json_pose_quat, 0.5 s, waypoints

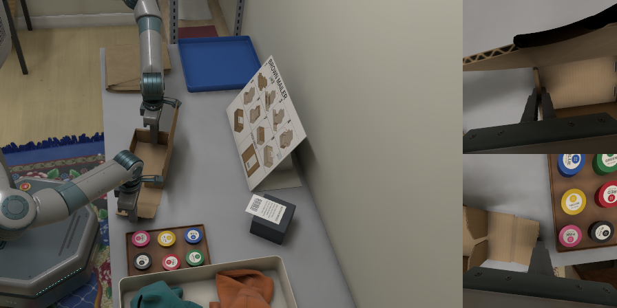R 559 -243 801, 0 -1 -100, 1 -100 1, 0. L 559 109 808, 0 0 -100, 1 -100 0, 9. Base. Camera 838 -1083 2092, 0 67 -74, 99 9 9
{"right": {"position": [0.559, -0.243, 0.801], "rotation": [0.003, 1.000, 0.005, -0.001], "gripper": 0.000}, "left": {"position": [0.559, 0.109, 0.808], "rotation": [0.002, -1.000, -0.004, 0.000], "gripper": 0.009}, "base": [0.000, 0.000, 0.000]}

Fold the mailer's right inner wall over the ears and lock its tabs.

{"right": {"position": [0.559, -0.207, 0.837], "rotation": [0.001, 1.000, 0.007, -0.001]}, "left": {"position": [0.558, 0.108, 0.800], "rotation": [0.000, -1.000, -0.003, 0.001], "gripper": 0.007}}
